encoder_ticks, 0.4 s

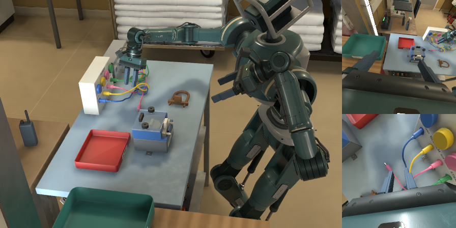R joints 54 58 -41 95 -101 88 -17, 520 -323 114, 26 26 -93, 70 -71 0, 28. L joints 62 73 8 140 -78 95 32, 315 252 402, 78 -35 -51, -47 -88 -12, 110. Torso joints 384. Base. Camera 718 1364 1189, -17 -78 -60, -97 25 -4
2661,2711,1586,3131,903,3046,1850,28,2753,2884,2137,3646,1166,3127,2413,110,384,0,0,2048

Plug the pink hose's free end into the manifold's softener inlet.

2636,2718,1579,3114,996,3076,1523,28,2753,2884,2138,3646,1166,3127,2413,110,384,0,0,2048
